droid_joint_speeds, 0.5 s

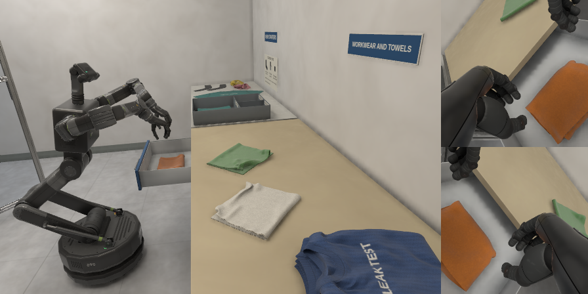R joints 125 42 -105 118 73 -63 63, 504 -99 903, 0 0 -100, 94 34 0, 29, tips 15 25 124, 21 68 126, 4 69 125, -13 69 121, -27 71 109. L joints 121 40 -101 117 71 -66 64, 505 82 902, 0 0 -100, -94 35 0, 28, tips 15 -26 124, 21 -68 125, 4 -69 125, -13 -69 121, -27 -71 109. Torso joints 165. Base. Camera 678 -1720 1458, 9 92 -37, 99 -13 -6

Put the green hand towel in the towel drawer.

[-0.02, -0.03, 0.02, -0.36, 0.19, 0.16, -0.49, 0.37, 0.000, -0.032, 0.000, 0.000, 0.032, 0.000, 0.000, 0.031, 0.000, -0.001, 0.032, -0.001, 0.002, 0.025, 0.000, 0.04, -0.15, -0.01, -0.25, 0.02, -0.01, 0.04, 0.38, 0.000, 0.032, 0.000, 0.000, -0.032, 0.000, 0.000, -0.032, 0.000, 0.000, -0.032, 0.000, 0.001, -0.029, 0.000, -0.003, 0.000, 0.000, 0.000]
